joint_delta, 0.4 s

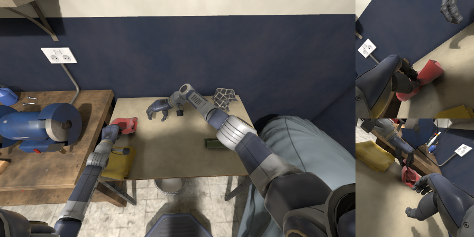R joints -6 66 -55 18 105 -62 -86, 618 85 904, 2 26 -96, 7 96 26, 50, tips 15 14 124, 21 79 125, 4 79 125, -12 80 122, -28 82 109. L joints 89 21 -94 81 4 -7 18, 577 291 852, 59 0 -81, -81 -1 -59, 0, tips 15 -40 124, 20 -53 126, 4 -54 126, -13 -47 122, -28 -49 109. Torso joints 647. Base. Head -3 50. Camera 111 -3 1504, 64 -4 -77, -5 -100 0

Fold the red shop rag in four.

R502499499504499500502500t500500500i500500500m500500500r500499500l500500500 L531490475498483522485500t503478491i499515494m501508496r500500500l500500500 B500500500
